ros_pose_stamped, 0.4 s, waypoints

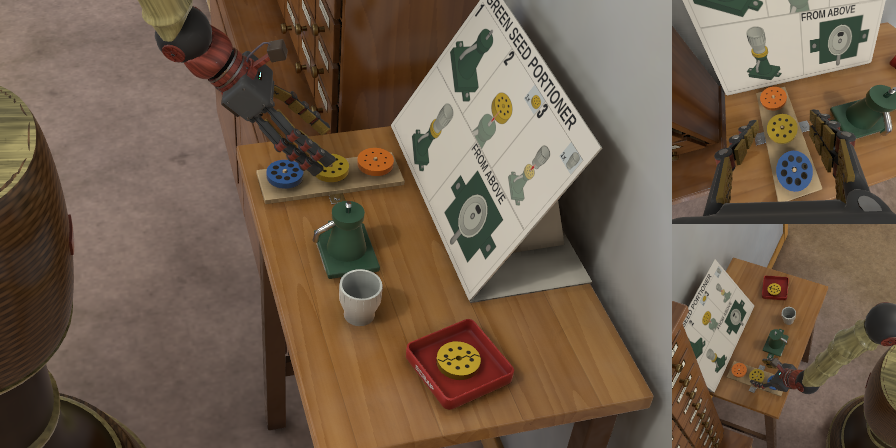R 587 132 80, 70 -16 -70, -21 -98 1, 80. Camera 325 -1139 1122, 17 71 -68, 98 -20 3
pose: {position: {x: 0.5874, y: 0.1315, z: 0.0803}, orientation: {x: 0.917, y: -0.095, z: 0.385, w: 0.045}}
gripper: {position: 0.0805}

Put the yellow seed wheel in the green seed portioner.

pose: {position: {x: 0.5887, y: 0.1295, z: 0.0804}, orientation: {x: 0.917, y: -0.095, z: 0.385, w: 0.045}}
